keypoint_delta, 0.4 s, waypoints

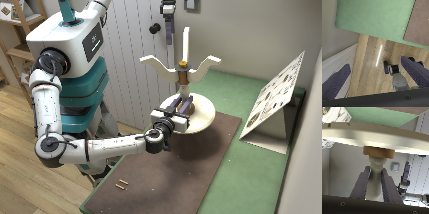R 51 604 804, 46 4 89, -89 0 46, 28. L 11 554 1279, 0 100 0, -14 0 -99, 128. Base. Camera 1652, -5 62 78, 100 8 0

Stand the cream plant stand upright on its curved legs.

R456449447476491512526488486 L499500500501499501501499501 B500500500
